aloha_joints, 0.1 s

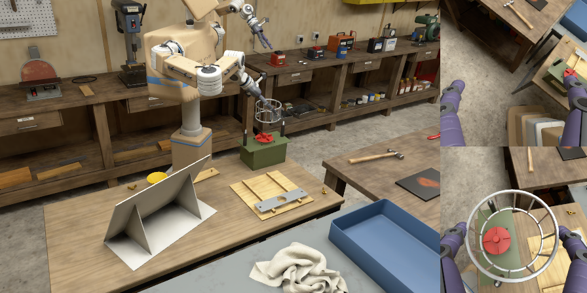R joints 84 30 -79 122 -69 -34 -135, 435 -62 345, 54 45 -72, 61 -79 -4, 114, tips 0 -67 146, 0 64 147. L joints 64 122 -30 140 -57 24 -131, 294 429 496, 65 -19 -73, -2 -97 24, 126, tips 0 75 146, 0 -74 147. Torso joints 732. Base. Camera 755 -1467 924, -32 81 -49, 93 37 1
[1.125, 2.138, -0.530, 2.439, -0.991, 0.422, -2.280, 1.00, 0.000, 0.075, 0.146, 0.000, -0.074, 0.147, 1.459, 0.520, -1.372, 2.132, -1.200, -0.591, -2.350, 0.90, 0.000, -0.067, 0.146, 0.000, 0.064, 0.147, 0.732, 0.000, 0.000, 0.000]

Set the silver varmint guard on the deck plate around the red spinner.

[1.126, 2.137, -0.530, 2.440, -0.991, 0.422, -2.278, 1.00, 0.000, 0.075, 0.146, 0.000, -0.074, 0.147, 1.412, 0.395, -1.414, 2.041, -1.159, -0.609, -2.469, 0.79, 0.000, -0.053, 0.149, 0.000, 0.043, 0.150, 0.732, 0.000, 0.000, 0.000]
